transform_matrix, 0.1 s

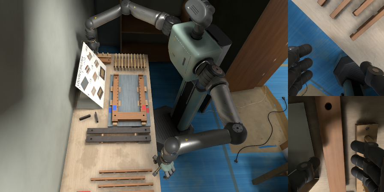R 555 -554 75, 0 1 -100, -36 -93 -1, 47, tips 0 -34 145, 23 31 146, 0 31 146, -23 31 146. L 454 504 136, 0 -1 -100, 36 -93 0, 72, tips 0 46 145, 23 -44 147, 0 -44 146, -23 -44 147. Base. Camera 778 745 1289, -30 -51 -81, -91 40 9
right matrix: 0.934 -0.357 0.000 0.555 -0.357 -0.934 0.011 -0.554 -0.004 -0.010 -1.000 0.075; gripper: 0.047; thumb: 0.000 -0.034 0.145; index: 0.023 0.031 0.146; middle: 0.000 0.031 0.146; ring: -0.023 0.031 0.146
left matrix: 0.931 0.364 -0.003 0.454 0.364 -0.931 -0.006 0.504 -0.005 0.004 -1.000 0.136; gripper: 0.072; thumb: 0.000 0.046 0.145; index: 0.023 -0.044 0.147; middle: 0.000 -0.044 0.146; ring: -0.023 -0.044 0.147
base: 0.000 0.000 0.000

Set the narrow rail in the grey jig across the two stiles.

right matrix: 0.934 -0.357 0.000 0.556 -0.357 -0.934 0.011 -0.551 -0.004 -0.010 -1.000 0.069; gripper: 0.048; index: 0.023 0.032 0.147; middle: 0.000 0.032 0.147; ring: -0.023 0.032 0.147
left matrix: 0.931 0.364 -0.004 0.454 0.364 -0.931 -0.007 0.504 -0.006 0.005 -1.000 0.136; thumb: 0.000 0.047 0.145; index: 0.023 -0.045 0.147; middle: 0.000 -0.044 0.147; ring: -0.023 -0.045 0.147
